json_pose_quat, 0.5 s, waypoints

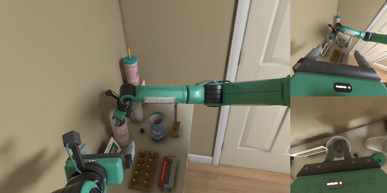R 829 -265 146, 39 0 -92, -2 -100 -1, 26. L 626 108 487, 25 -86 -45, -96 -29 3, 110. Base. Camera 385 386 926, 31 -71 -64, -94 -32 -10
{"right": {"position": [0.829, -0.265, 0.146], "rotation": [0.001, -0.980, 0.009, -0.198], "gripper": 0.026}, "left": {"position": [0.626, 0.108, 0.487], "rotation": [0.324, 0.689, -0.499, 0.415], "gripper": 0.110}, "base": [0.000, 0.000, 0.000]}

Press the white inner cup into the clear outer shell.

{"right": {"position": [0.827, -0.270, 0.202], "rotation": [-0.001, -0.980, 0.017, -0.198]}, "left": {"position": [0.625, 0.108, 0.487]}}
